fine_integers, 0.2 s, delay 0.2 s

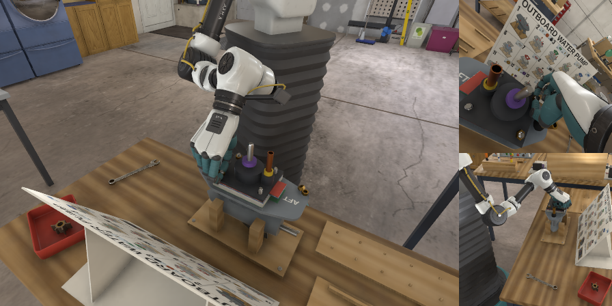R 416 -458 191, 0 0 -100, 55 -84 0, 0, tips 16 36 106, 21 58 107, 7 43 70, -9 40 61, -20 39 56. Base. Camera 781 -631 562, -70 38 -61, 47 88 1
41634,-45759,19089,-30073,-9013,-65,0,1623,3632,10586,2087,5791,10730,664,4335,6964,-944,4019,6147,-2048,3936,5584,0,0,0

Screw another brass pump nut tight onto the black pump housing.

41757,-45858,19143,-29040,-11976,-46,497,1679,3212,10586,2394,6070,10735,663,4334,7150,-947,4021,6324,-2158,3936,5701,0,-5,-4
